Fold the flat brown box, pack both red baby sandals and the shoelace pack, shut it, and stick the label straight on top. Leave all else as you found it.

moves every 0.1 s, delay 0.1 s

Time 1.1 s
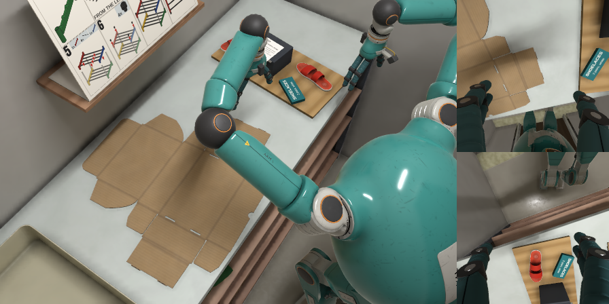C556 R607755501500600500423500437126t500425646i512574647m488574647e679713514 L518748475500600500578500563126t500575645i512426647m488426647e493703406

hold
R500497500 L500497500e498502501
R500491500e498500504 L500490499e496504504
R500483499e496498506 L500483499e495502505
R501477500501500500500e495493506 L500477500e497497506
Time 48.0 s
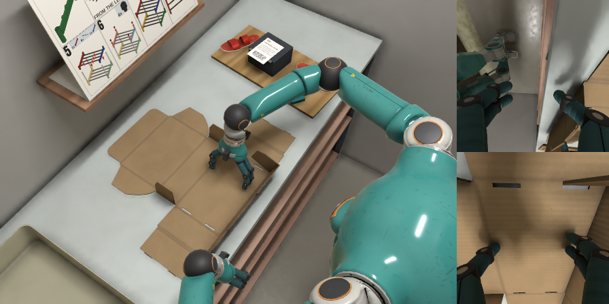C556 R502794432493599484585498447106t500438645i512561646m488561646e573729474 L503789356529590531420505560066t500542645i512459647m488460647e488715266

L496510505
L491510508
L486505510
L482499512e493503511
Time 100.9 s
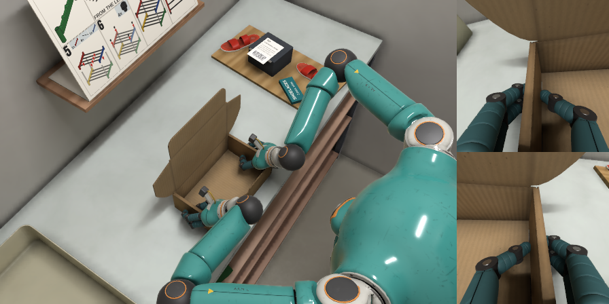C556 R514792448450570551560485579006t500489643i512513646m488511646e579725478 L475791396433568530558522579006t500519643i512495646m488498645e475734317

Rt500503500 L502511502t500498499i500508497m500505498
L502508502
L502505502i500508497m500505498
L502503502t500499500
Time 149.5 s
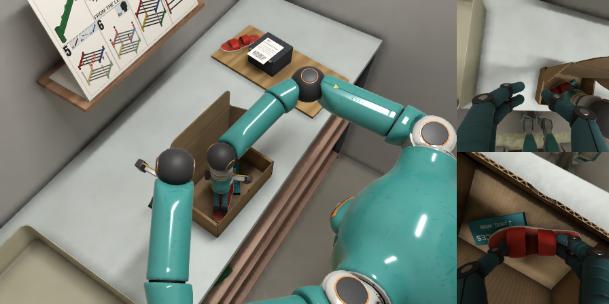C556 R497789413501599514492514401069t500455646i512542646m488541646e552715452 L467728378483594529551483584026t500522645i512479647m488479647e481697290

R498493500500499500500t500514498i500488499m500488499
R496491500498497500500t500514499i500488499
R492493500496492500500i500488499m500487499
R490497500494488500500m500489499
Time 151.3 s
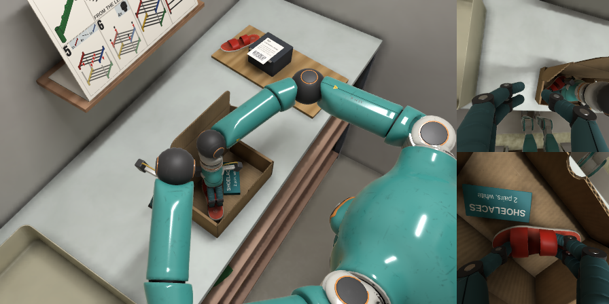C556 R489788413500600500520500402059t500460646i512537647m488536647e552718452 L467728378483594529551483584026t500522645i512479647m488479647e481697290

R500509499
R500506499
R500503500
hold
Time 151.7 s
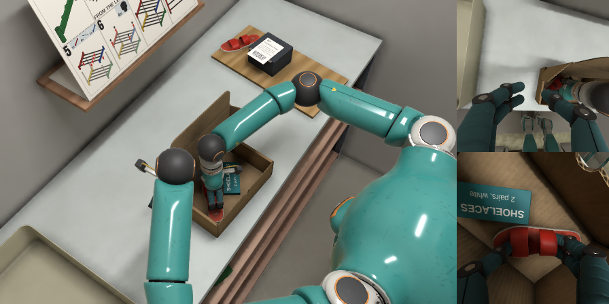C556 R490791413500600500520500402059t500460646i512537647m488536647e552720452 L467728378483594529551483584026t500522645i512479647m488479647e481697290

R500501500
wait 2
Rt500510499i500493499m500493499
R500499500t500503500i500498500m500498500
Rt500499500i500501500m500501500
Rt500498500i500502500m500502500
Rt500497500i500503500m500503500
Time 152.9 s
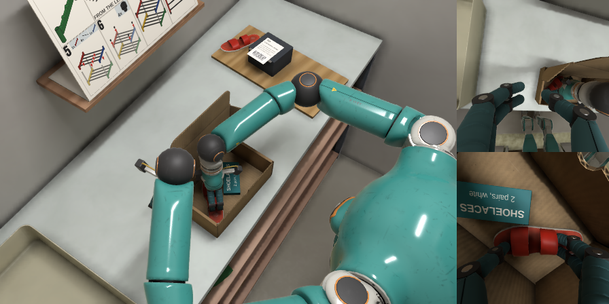C556 R489791413500600500520500402078t500451646i512546647m488546647e552720452 L467728378483594529551483584026t500522645i512479647m488479647e481697290

R500494500i500503500m500504500
R500488500500500501500m500499500
R501480500499500503500m500497500
R502469500498500508500i500498500
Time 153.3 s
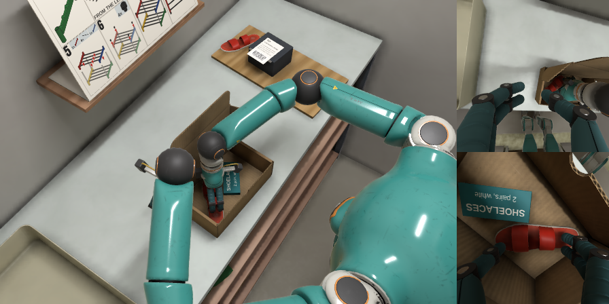C556 R489787413499600500520500402089t500447645i512553647m488553646e552719452 L467728378483594529551483584026t500522645i512479647m488479647e481697290

R502462501498500511500
R502467501498500510500
R502478501498500506500
R500490500499500503500
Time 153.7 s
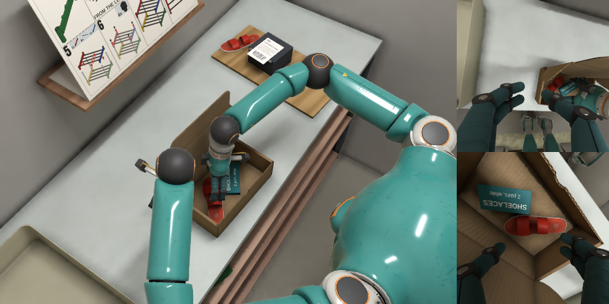C556 R490773413485599497520500402087t500447645i512551647m488552646e558711459 L467728378483594529551483584026t500522645i512479647m488479647e481697290

hold
R500500500
hold
R501500501t500497500i500504500m500503500
R506500504
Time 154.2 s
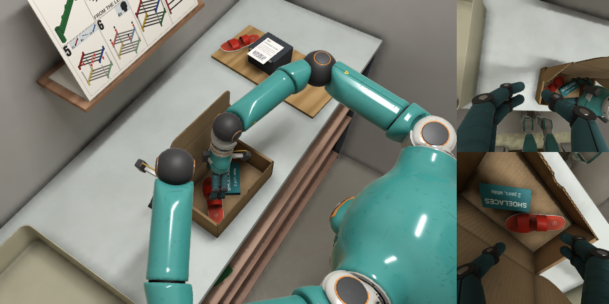C556 R490772413483599497520500402087t500447645i512551647m488552646e559710460 L467728378483594529551483584026t500522645i512479647m488479647e481697290

R514498509
R526496517
R537495523e532491529
R543494527
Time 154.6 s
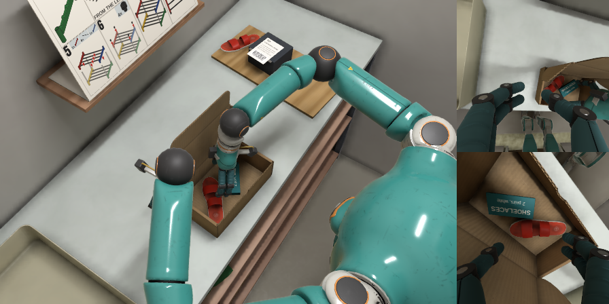C556 R496771417483599497520500402093t500444645i512555647m488554646e564709466 L467728378483594529551483584026t500522645i512479647m488479647e481697290

R545493529
R546494530
R544494530500499499500
R537494531501496499500
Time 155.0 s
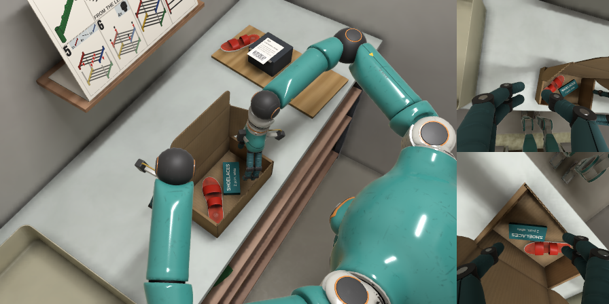C556 R515768429483598497520500402093t500444645i512555647m488554646e583706479 L467728378483594529551483584026t500522645i512479647m488479647e481697290

R530496533502493499500
R519497536502489498500e532496509
R510498538503485497500e525495506
R505498540504483497500
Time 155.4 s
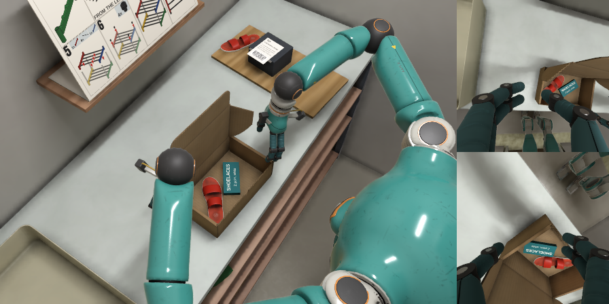C556 R529766444484599497530502405093t500444645i512555647m488554646e601704486 L467728378483594529551483584026t500522645i512479647m488479647e481697290

R504499541504483497500
R503499541504482498500
R503499541504482498500
R504498540505482498500
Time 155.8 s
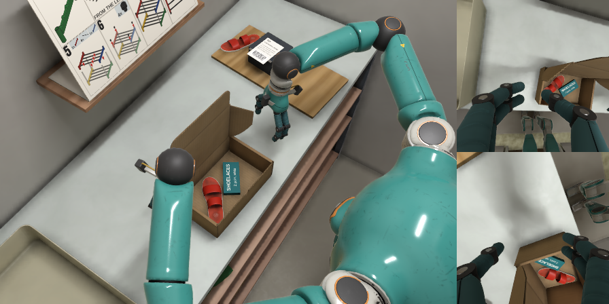C556 R531765461489599498554505416093t500444645i512555647m488554646e608704487 L467728378483594529551483584026t500522645i512479647m488479647e481697290

R504499540505482498500
R503499541504482498500
R503499541504482498500
R503498540505482498500
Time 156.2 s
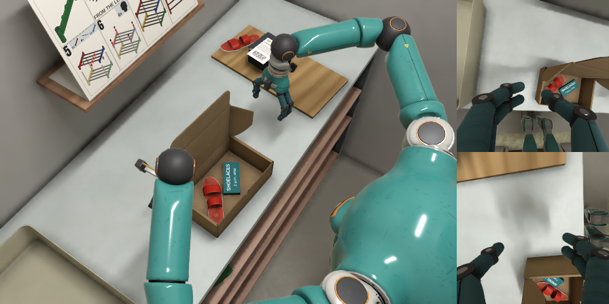C556 R533765479493600502574507434093t500444645i512555647m488554646e611705488 L467728378483594529551483584026t500522645i512479647m488479647e481697290

R504498540505482498500
R504499540504482498500e500498500
R504499541504482497500
R503498541505482498500
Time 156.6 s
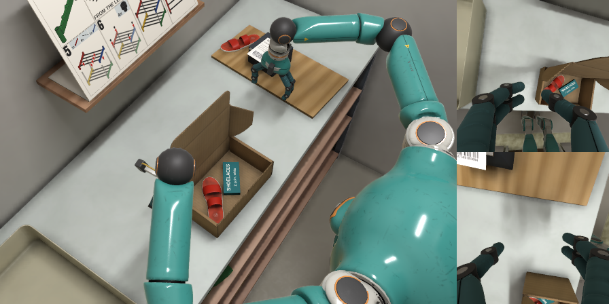C556 R535764497495600505590507456093t500444645i512555647m488554646e612705488 L467728378483594529551483584026t500522645i512479647m488479647e481697290

R503499540505482498500
R504499540505482498500
R504499540504482498500
R504499540504482498500
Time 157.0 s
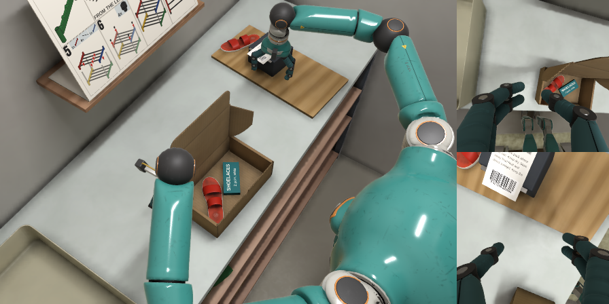C556 R536764515496599510598505482093t500444645i512555647m488554646e610706488 L467728378483594529551483584026t500522645i512479647m488479647e481697290

R503499540505482497500
R503498539505482498500
R503498535504484498500
R503499527503488498500
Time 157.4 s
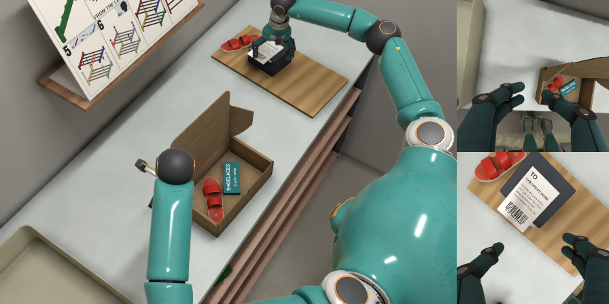C556 R538763532497599514600502509093t500444645i512555647m488554646e605708488 L467728378483594529551483584026t500522645i512479647m488479647e481697290

R502500517503492499500
R501500508502496500500
hold
hold
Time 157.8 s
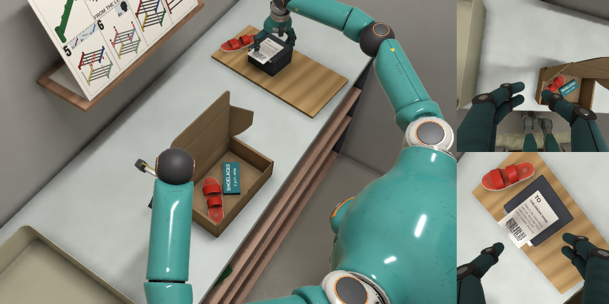C556 R539763541496598517598500522093t500444645i512555647m488554646e602709487 L467728378483594529551483584026t500522645i512479647m488479647e481697290

hold
hold
B500499501
B501495503
B502490505
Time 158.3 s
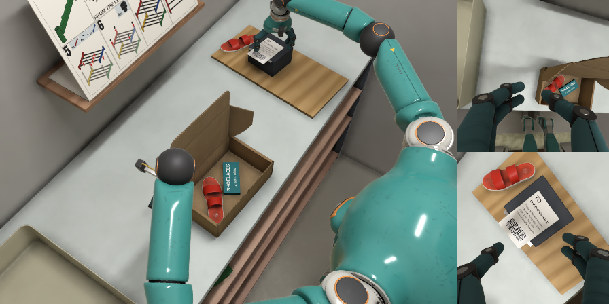C556 R538763540496598517597500522093t500444645i512555647m488554646e602709487 L467728377483594529551483584026t500522645i512479647m488479647e481697290

B502485508
B503480511
B504475514
B504471516
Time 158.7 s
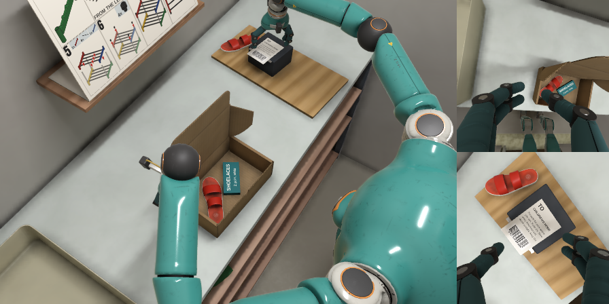C556 R536763545496598517597500525093t500444645i512555647m488554646e601709493 L470728380482594529549483586026t500522645i512479647m488479647e485697293

B505468518
B506466519
B506465520
B506464521
